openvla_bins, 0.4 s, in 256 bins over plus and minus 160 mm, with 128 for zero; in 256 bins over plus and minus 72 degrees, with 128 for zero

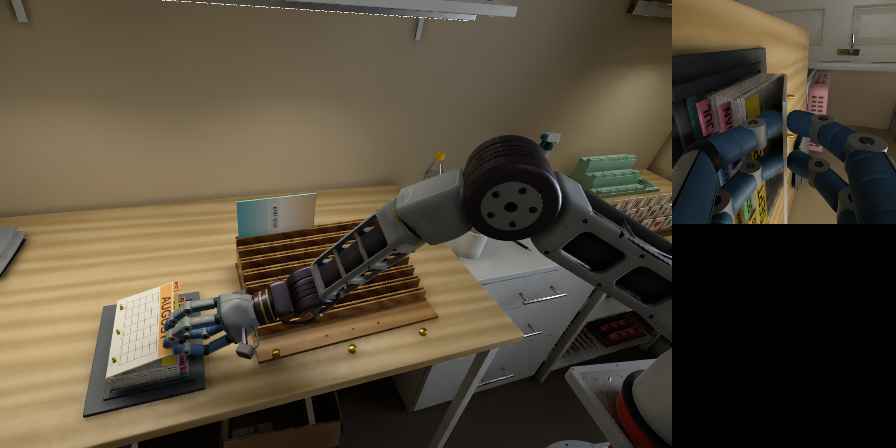R -284 198 670, -95 30 -10, -16 -73 -66, 1, tips 19 -8 146, 18 10 146, -18 9 147, -18 -8 146. Base. Camera 1458, 10 -81 -58

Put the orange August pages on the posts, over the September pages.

128 128 128 128 128 128 26 128 123 129 128 132 129 128 133 128 128 121 128 128 128 128
